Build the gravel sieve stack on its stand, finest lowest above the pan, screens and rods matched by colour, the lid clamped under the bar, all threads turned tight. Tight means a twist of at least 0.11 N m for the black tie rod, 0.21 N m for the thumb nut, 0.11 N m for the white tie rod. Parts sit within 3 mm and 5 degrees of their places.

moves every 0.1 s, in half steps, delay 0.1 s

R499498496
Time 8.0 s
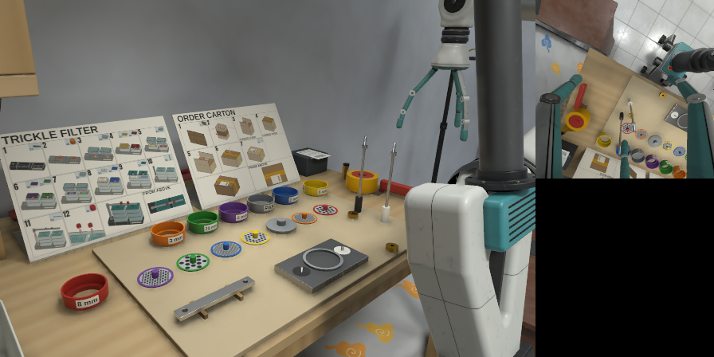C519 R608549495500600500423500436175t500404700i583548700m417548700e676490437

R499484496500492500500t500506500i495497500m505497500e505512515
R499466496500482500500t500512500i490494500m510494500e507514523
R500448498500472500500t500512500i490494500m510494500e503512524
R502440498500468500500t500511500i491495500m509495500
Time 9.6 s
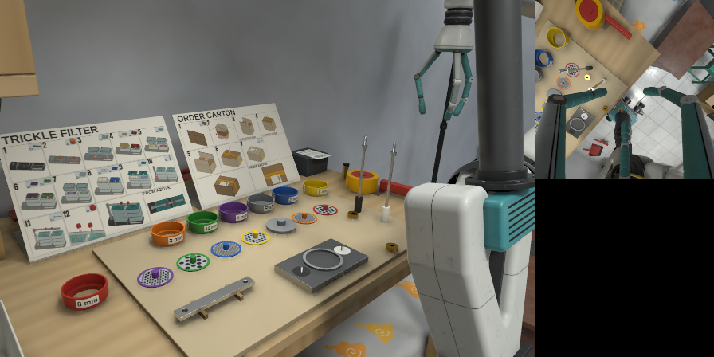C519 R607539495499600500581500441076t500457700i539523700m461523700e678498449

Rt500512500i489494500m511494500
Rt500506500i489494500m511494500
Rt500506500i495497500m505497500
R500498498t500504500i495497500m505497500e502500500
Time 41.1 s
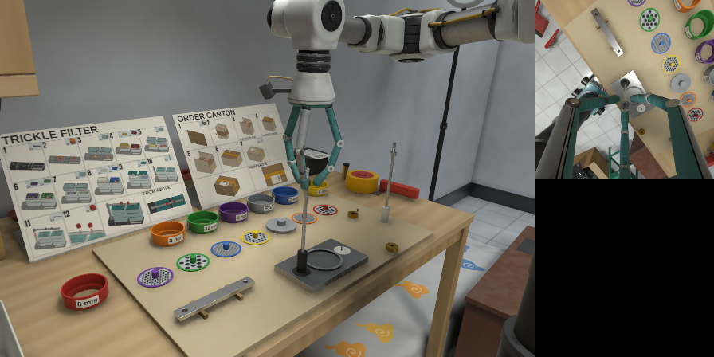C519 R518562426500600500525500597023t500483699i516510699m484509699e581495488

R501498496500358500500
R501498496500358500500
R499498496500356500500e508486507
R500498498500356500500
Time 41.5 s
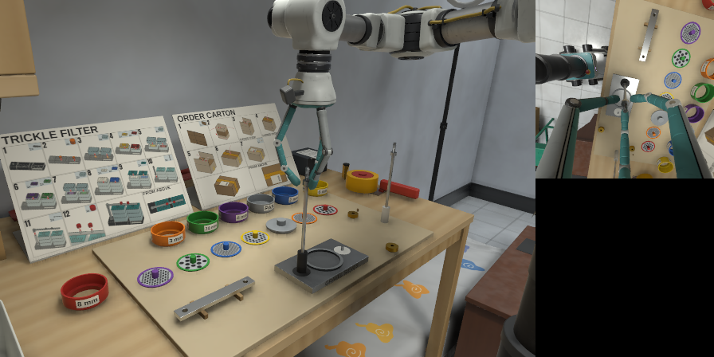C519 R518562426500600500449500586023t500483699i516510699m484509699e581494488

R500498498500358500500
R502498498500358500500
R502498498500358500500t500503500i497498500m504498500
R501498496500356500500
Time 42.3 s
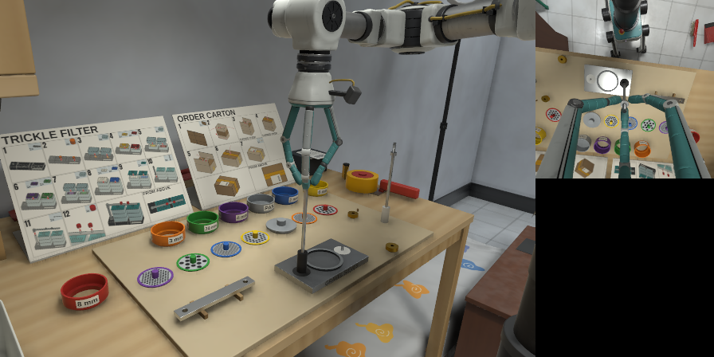C519 R518562426500600500406500465015t500486699i512507699m488507700e581491488

R502498498500598500500t500505498i493496497m509495496e507500503
R501498496500626500500t500509496i488494495m513493494
R501498496500636500500t500510496i487494495m512491494
R501498496500640500500t500509497
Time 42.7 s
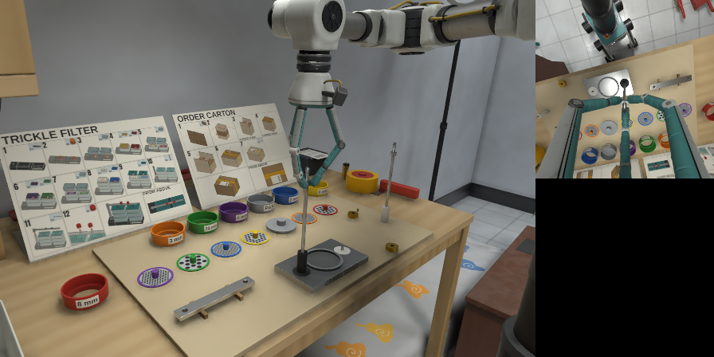C519 R518562426500600500401500514011t500488698i511505699m490507699e581491488

R501496496500642500500m511490495
R501496496500642500500i487495495
R501496496500642500500m510489495
R501498496500640500500
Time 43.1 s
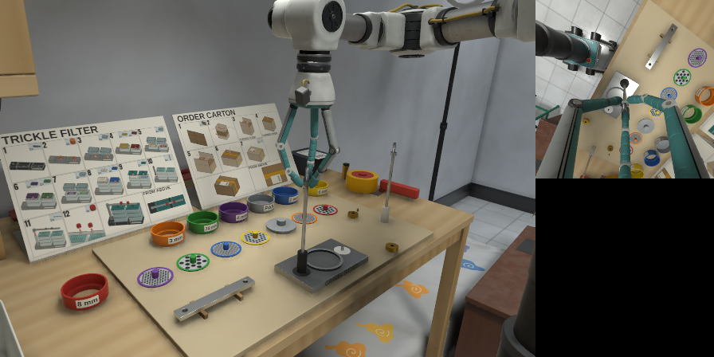C519 R518562426500600500439500579011t500488698i511505698m490507699e581493488

R501498496500640500500
R501496496500640500500
R501496496500642500500e504508499
R501496496500642500500
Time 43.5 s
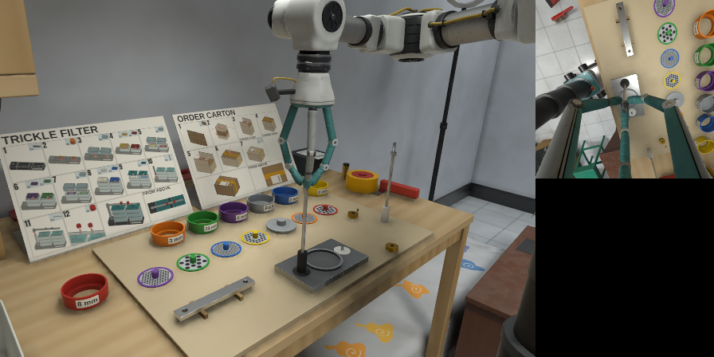C519 R518562426500600500512500599011t500488698i510506698m490507699e581495488

R501496496500642500500t500510497i485494494m513488494
R501498496500640500500t500511496i483493493m515487493
R501498496500640500500t500513495i481492492m516486492
R501498496500640500500e504508499
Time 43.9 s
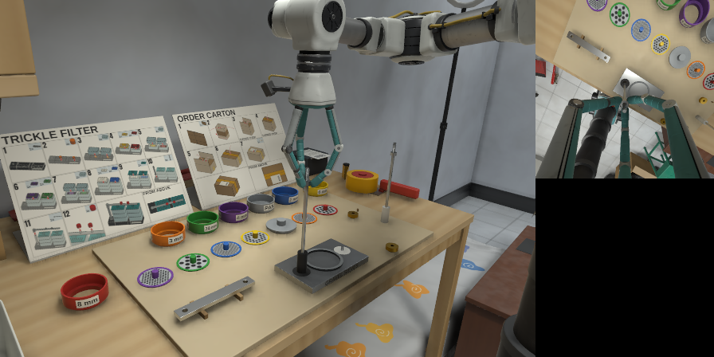C519 R518562426500600500579500562011t500488698i510506698m490506699e581496487

R501496496500642500500
R501496496500642500500m516486492
R501496496500642500500t500510497i485493494m513487494
R501496496500642500500t500512496i482492493m515486493
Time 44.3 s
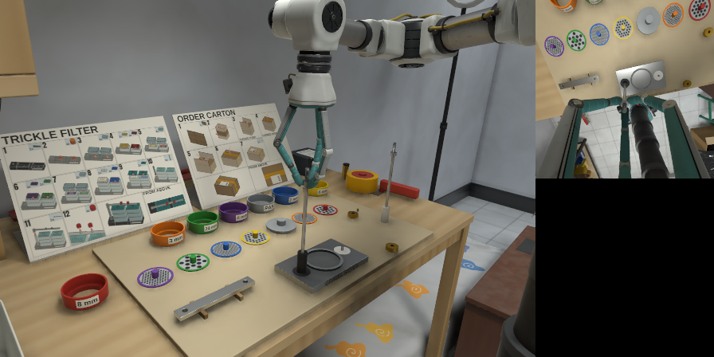C519 R518562426500600500599500489011t500488698i510506698m490506699e582498487

R501496496500640500500t500508497i488495495m510489495
R499496496500640500500m510490495
R499498496500640500500i488496496
R499498496500642500500e504510499
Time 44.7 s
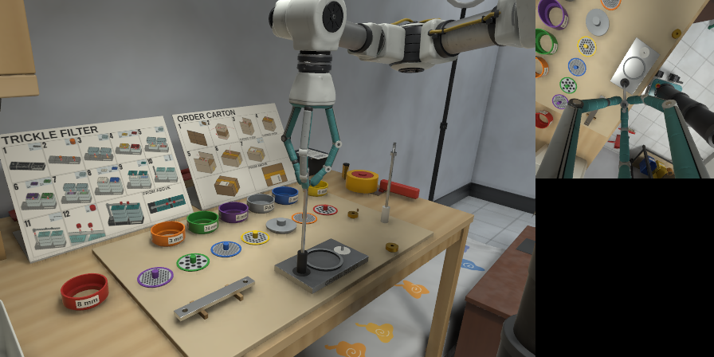C519 R518562426500600500563500422011t500487698i510506698m489505699e582501487

R499498496500642498500
R499496496500642498500
R500496498500642500500
R500496498502642500500
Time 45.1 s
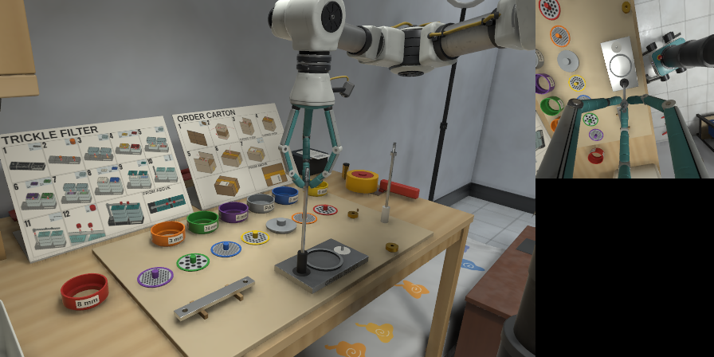C519 R518562426500600500490500401011t500487698i510506698m489505699e581503486

R502498498502622500500i488495495
R502498498500580500500
R502496498500540500500
R502496498
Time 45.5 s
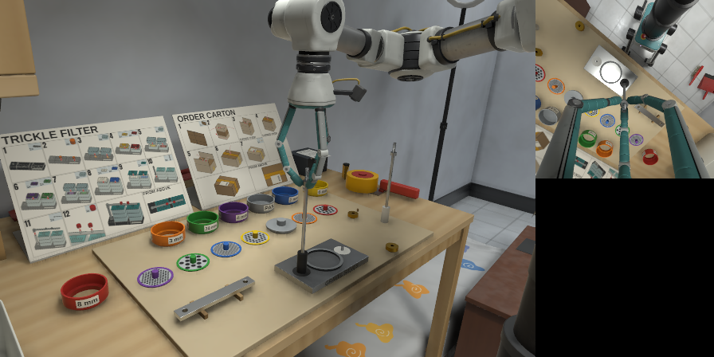C519 R518562426500600500434500425011t500487698i510506698m489505699e581505485

hold
hold
R502496498500498500500t500507498i491496497m509492496
R502496498500488500500t500503499i497498499m503497499
R502498498500452500500t500499500i501500500m499500500
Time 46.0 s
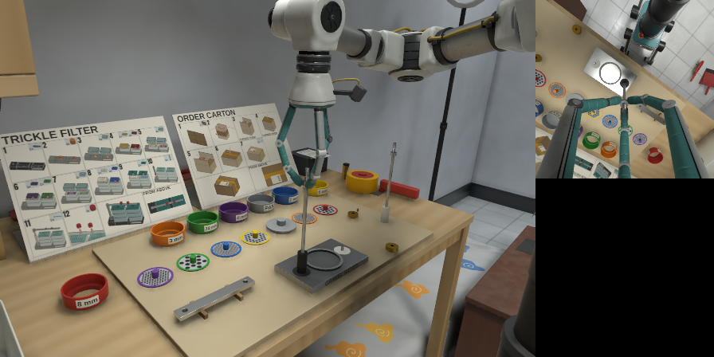C519 R518562426500600500432500427011t500487698i510506698m489505699e581505485

R502498498500412500500t500499500i501501500m499501500
R502498498500380500500t500498500i501501500m499501500
R499498496500366500500t500498500i501501500m499501500
R499498496500360500500e504478507
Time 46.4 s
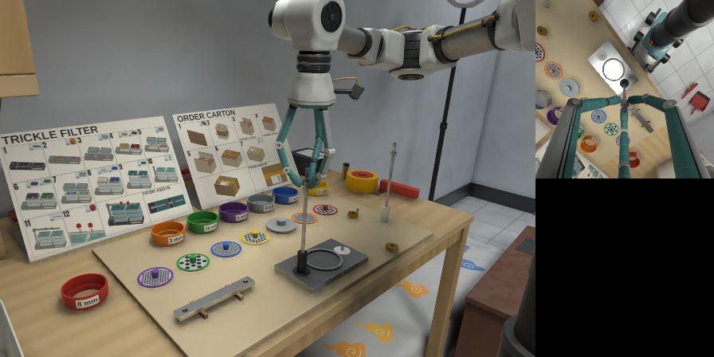C519 R518562426500600500464500407015t500486698i511507699m487506699e582504486

R501498496500358500500t500501500
R502498498500358500500t500501500i502501500m498501500
R502498498500358502500t500499501i503501500m498502500
R502498498500358502500t500498501
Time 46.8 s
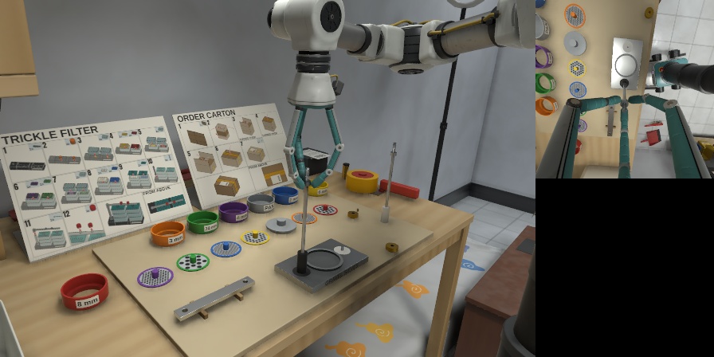C519 R518562426500600500539500408017t500485698i512508699m486507699e581501486

R501498496500358500500t500498501
R501498496500358500500t500498500
R499496496500358500500i501500501
R499496496500358500500t500499500
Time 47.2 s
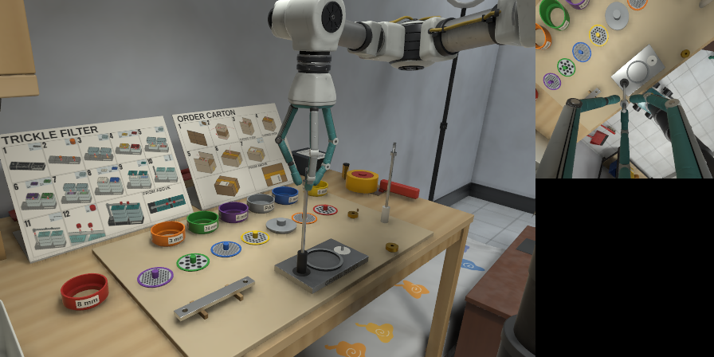C519 R518562426500600500593500463022t500483699i515509699m484509699e581499487

R502498498500358500500
R501498496500358500500
R502498498500358500500e508484507
R499498496500358500500
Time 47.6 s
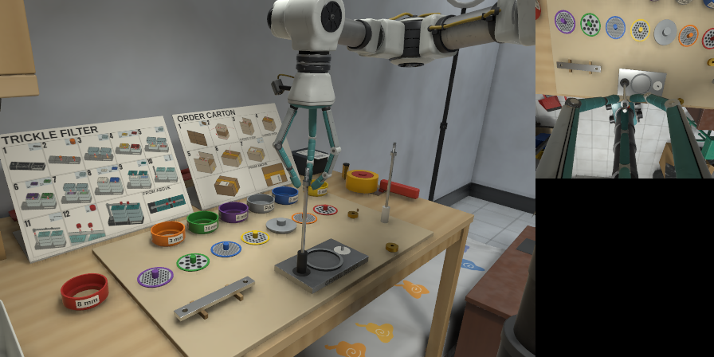C519 R518562426500600500592500539023t500482699i516509700m484509699e581497487

R502498498500358500500
R501498496500358500500
R500498498500358500500
R502498498500358500500
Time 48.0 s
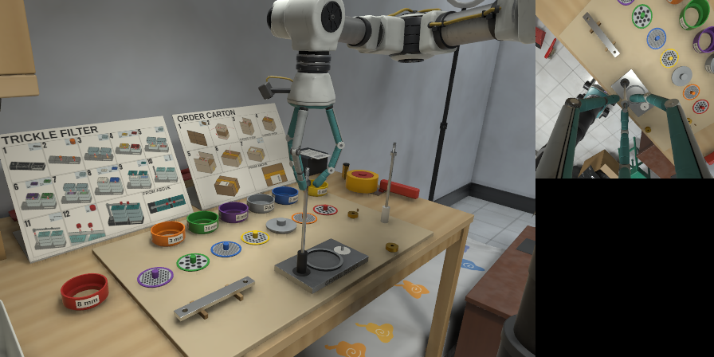C519 R518562426500600500537500593023t500482699i516509700m484509699e581495488

R502498498500358500500
R501498496498358500500
R499498496498358500500
R499498496500358500500e505484505
